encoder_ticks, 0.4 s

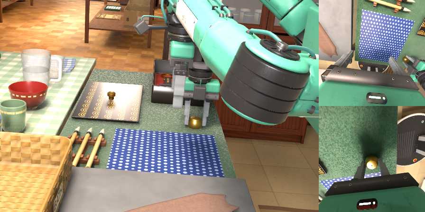R joints 131 20 -142 129 108 -42 173, 419 -125 740, -1 1 -100, -100 0 1, 39. L joints 102 38 -83 113 104 -99 78, 493 125 903, 0 -1 -100, 0 -100 1, 110. Torso joints 421. Base. Camera 550 1092 1229, -2 -94 -35, -100 -1 8
3540,2277,437,3514,3271,1569,4015,39,3205,2476,1104,3339,3234,926,2931,110,421,0,0,2048

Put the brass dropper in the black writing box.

3572,2305,464,3516,3319,1527,3979,29,3205,2476,1104,3340,3234,926,2932,110,421,0,0,2048
